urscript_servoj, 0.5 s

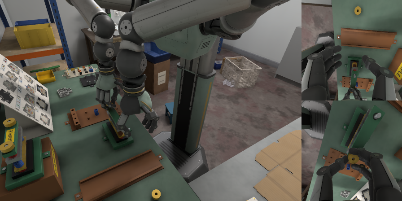R joints 104 14 -108 107 -72 6 163, 465 -17 138, 4 1 -100, 94 33 4, 22, tips 0 -16 143, 23 3 140, 0 23 147, -23 4 141. L joints 122 36 -128 110 -66 19 -33, 497 220 183, -4 1 -100, 98 -21 -4, 52, tips 0 36 145, 23 -34 146, 0 -34 147, -23 -34 146. Torso joints 742. Base. Camera 750 565 600, -54 -61 -58, -75 66 0
servoj([1.8076, 0.2399, -1.8810, 1.8630, -1.2570, 0.1039, 2.8458]) # right
rq_move(211) # right
set_thumb([0.000, -0.016, 0.143]) # right
set_index([0.023, 0.003, 0.140]) # right
set_middle([0.000, 0.023, 0.147]) # right
set_ring([-0.023, 0.004, 0.141]) # right
servoj([2.1235, 0.6320, -2.2288, 1.9249, -1.1593, 0.3333, -0.5773]) # left
rq_move(149) # left
set_thumb([0.000, 0.036, 0.145]) # left
set_index([0.023, -0.034, 0.146]) # left
set_middle([0.000, -0.034, 0.147]) # left
set_ring([-0.023, -0.034, 0.146]) # left
set_torso([0.742])
set_base([0.000, 0.000, 0.0000])

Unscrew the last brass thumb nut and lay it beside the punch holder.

servoj([1.8958, 0.2290, -1.9955, 1.8527, -1.1123, 0.2009, 1.7297]) # right
rq_move(240) # right
set_thumb([0.000, -0.005, 0.138]) # right
set_index([0.023, 0.008, 0.144]) # right
set_middle([0.000, 0.009, 0.143]) # right
set_ring([-0.023, 0.009, 0.143]) # right
servoj([2.1218, 0.6321, -2.2299, 1.9237, -1.1579, 0.3322, -0.5786]) # left
rq_move(148) # left
set_index([0.023, -0.035, 0.146]) # left
